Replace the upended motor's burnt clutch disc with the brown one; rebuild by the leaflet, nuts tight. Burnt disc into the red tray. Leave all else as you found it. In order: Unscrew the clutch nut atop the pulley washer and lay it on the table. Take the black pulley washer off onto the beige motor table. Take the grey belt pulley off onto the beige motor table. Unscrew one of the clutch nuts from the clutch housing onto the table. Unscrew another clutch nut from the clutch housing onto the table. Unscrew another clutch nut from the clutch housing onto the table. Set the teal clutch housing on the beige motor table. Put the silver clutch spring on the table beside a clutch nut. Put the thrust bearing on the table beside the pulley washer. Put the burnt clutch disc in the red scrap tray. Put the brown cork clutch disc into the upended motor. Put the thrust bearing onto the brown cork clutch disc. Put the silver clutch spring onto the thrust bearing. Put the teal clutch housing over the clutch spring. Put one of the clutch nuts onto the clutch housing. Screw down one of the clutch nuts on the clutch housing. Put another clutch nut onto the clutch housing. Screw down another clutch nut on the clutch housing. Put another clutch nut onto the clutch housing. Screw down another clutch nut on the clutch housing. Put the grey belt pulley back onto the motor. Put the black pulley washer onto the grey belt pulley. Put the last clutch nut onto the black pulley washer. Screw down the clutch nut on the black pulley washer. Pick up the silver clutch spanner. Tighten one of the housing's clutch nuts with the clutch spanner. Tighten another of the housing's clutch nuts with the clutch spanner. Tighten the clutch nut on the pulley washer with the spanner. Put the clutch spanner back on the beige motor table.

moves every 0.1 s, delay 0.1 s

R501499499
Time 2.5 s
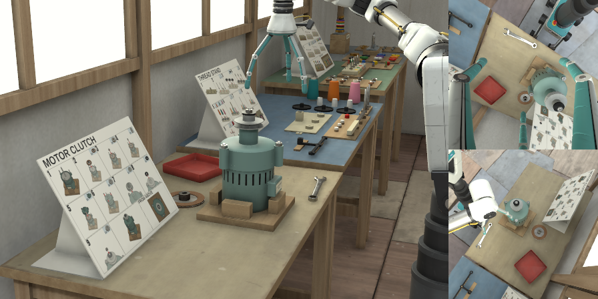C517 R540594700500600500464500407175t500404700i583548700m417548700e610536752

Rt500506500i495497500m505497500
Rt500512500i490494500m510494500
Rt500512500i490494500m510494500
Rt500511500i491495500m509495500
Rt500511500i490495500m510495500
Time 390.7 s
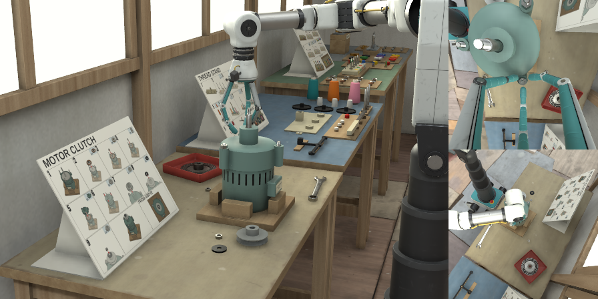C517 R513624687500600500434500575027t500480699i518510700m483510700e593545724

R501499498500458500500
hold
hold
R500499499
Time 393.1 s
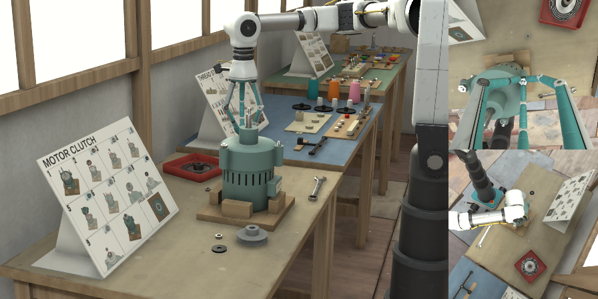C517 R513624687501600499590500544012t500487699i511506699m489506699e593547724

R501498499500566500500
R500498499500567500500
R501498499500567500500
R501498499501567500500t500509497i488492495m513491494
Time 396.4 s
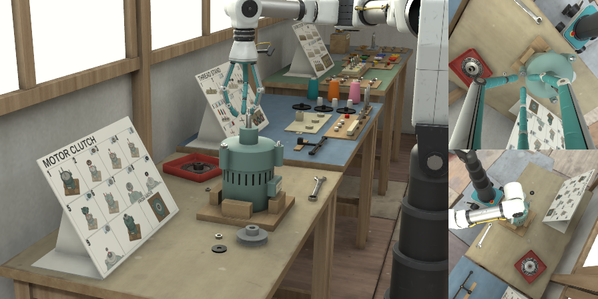C517 R512610686500600500487500401026t500480699i517510700m483510699e593544724

R498473488500478500500
R498473486501477500500
R498474484501476500500
R496476480500476500500
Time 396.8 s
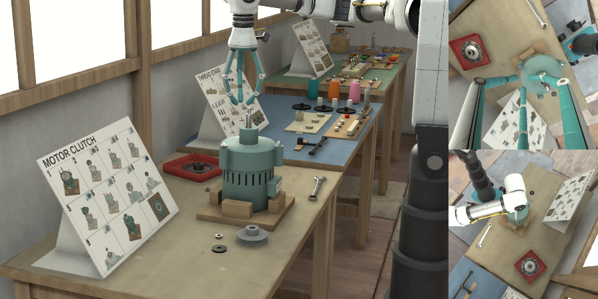C517 R512600682499600500514500401026t500480699i517510700m483510699e590541723

R495479477500477500500
R495484473500477500500
R494489470500477500500
R494495468500477500500
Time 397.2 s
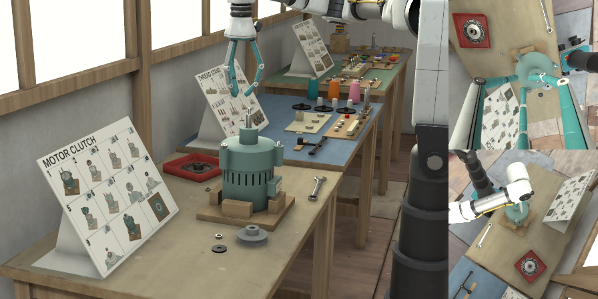C517 R510594674499600500542500409026t500480699i517510700m483510699e584539721

R493499467500477500500
R494502467500476500500
R494505468500476500500
R494509470500476500500
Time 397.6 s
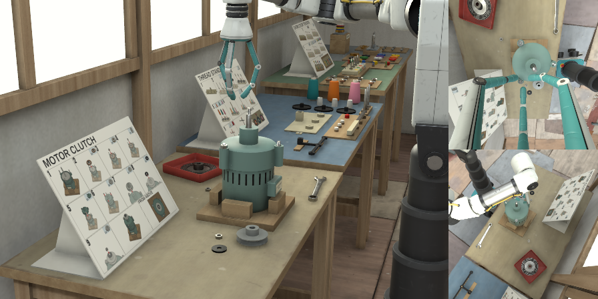C517 R507593663500600500566500425026t500480699i517510700m483510699e577539717

R494513471500477500500
R495516473500477500500
R495519474500477500500
R495521475500477500500
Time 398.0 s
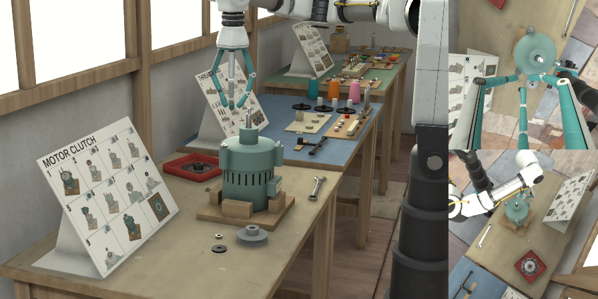C517 R504598654500600500585500447026t500480699i517510700m483510699e570541712

R495522475500477500500
R496523476500477501500
R496524476500476501500
R496524477500476501500
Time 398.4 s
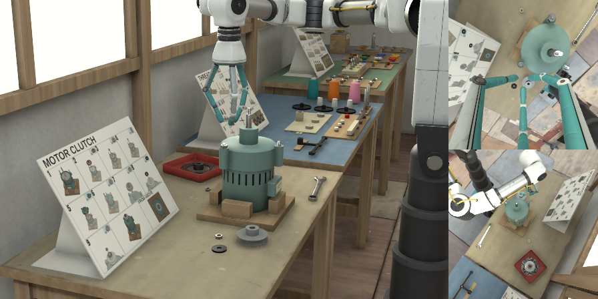C517 R502606646501600500595499470026t500480699i517510700m483510699e565545708

R495524476500476500500e489508489
R496525477500477500500
R496525478500477500500
R497527480500477500500
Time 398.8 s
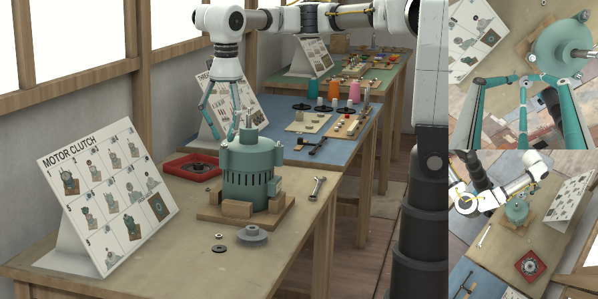C517 R500616637501600500600499503026t500480699i517510700m483510699e560548703

R496527481500477501500
R497528481500477501500
R497528482499476501500
R497528483500476500500
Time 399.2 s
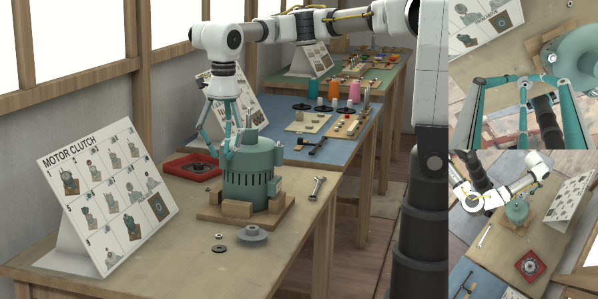C517 R499626631500600500595500531026t500480699i517510700m483510699e556552699

R497529484500477500500
R497529484500477500500
R498529485500477500500
R498529487500476501500
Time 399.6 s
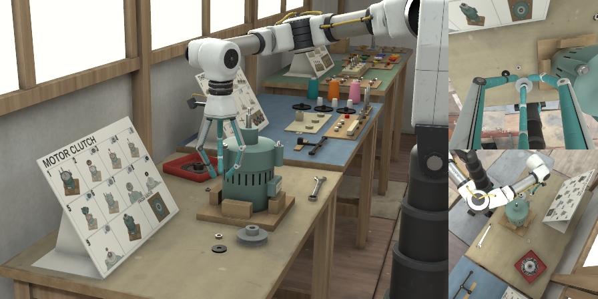C517 R497636626501600500582499557026t500480699i517510700m483510699e554556694

R498529489500477501500
R499528492500477501500
R500527493499477500500
R500528495500477500500
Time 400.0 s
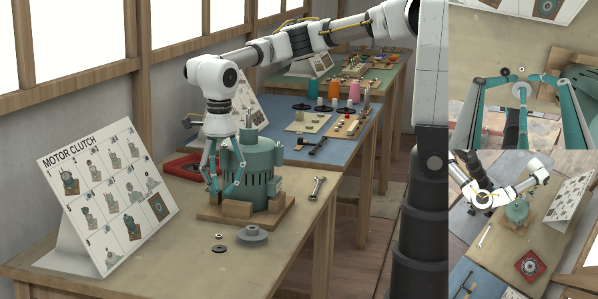C517 R496647622500600500562500578026t500480699i517510700m483510699e552561691

R500528496500479500500
R500530498500484501500
R501532498500489501500
R501531499
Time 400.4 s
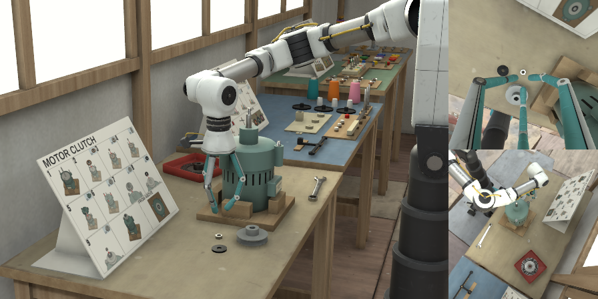C517 R496658621501600500542500591026t500480699i517510700m483510699e552565688

R501528498500497500500
R501526499
R501522499
R501515499
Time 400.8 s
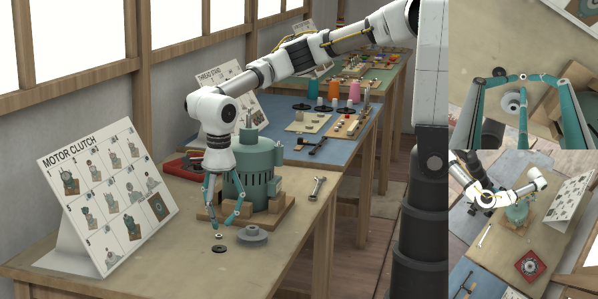C517 R496668621501600500538500592026t500480699i517510700m483510699e552570686

hold
R500501499
hold
hold
R500500499500498500500
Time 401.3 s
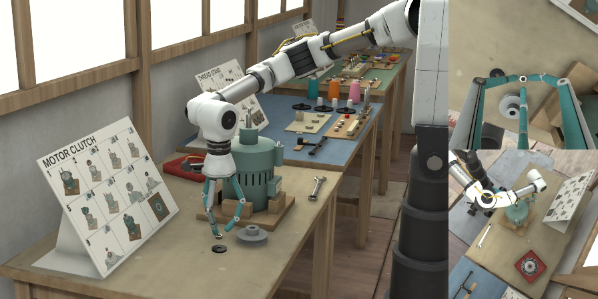C517 R496671621500600500538500592026t500480699i517510700m483510699e552572685

R500502499500496500500
R500504499500494500500
R500506499500494500500
R501508499500495500500
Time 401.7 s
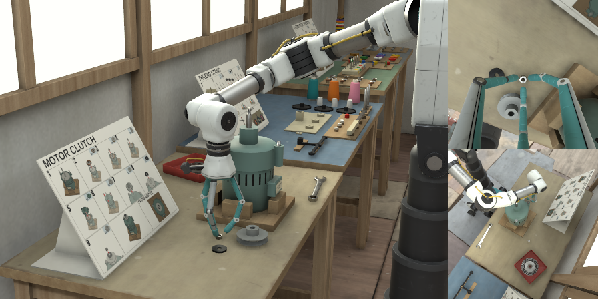C517 R496672621501600500534500594026t500480699i517510700m483510699e552572685

R501511499
R501509499
hold
hold
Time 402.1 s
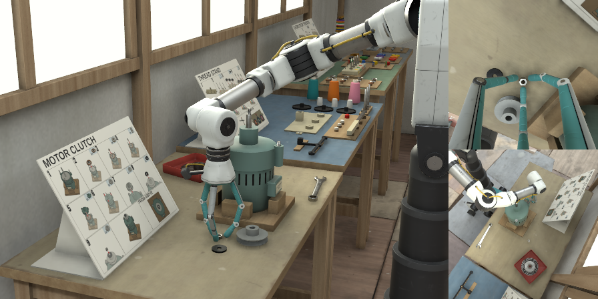C517 R496675621501600500530500595026t500480699i516510699m483510699e552573684

hold
Rt500505500i496497500m504498500
hold
Rt500505500m504498500
Rt500505500i496497500m504498500
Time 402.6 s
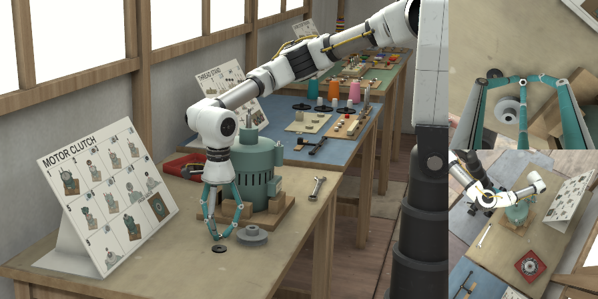C517 R496675621500600500530500595018t500485699i513508699m486508699e552573684

Rm504498500
Rt500501500i496497500m504497500
Rt500503498i496497498m504497498
Rt500507497i491495496m509494496
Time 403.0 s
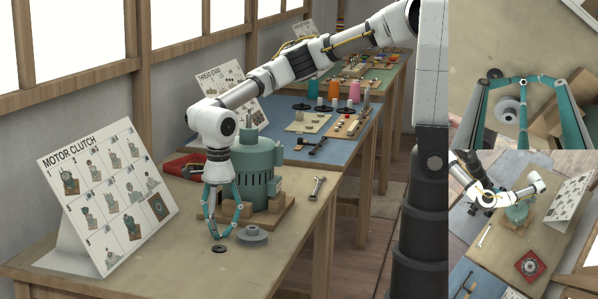C517 R496675621501600500530500595015t500487700i512507700m488507700e552573683

Rt500512496i486492494m514492494
hold
R501496499t500510497
R501489499
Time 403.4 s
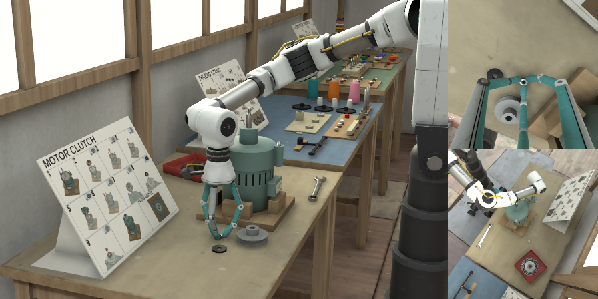C517 R496675621501600500530500595012t500489699i511507699m489507699e552573683

R500479500
R500469500
R501458499
R500447499
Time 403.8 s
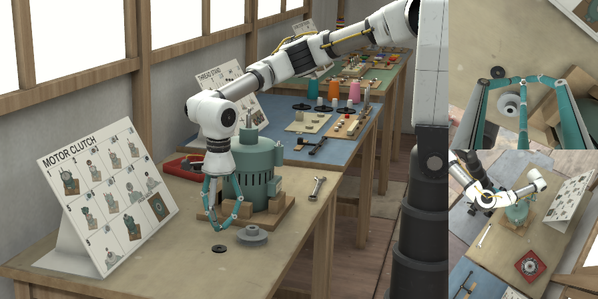C517 R496669621501600500530500595012t500489699i511507699m489507699e552571685

R501446498500499500500
R501453499
R501466499500496500500
R501478500500492500500
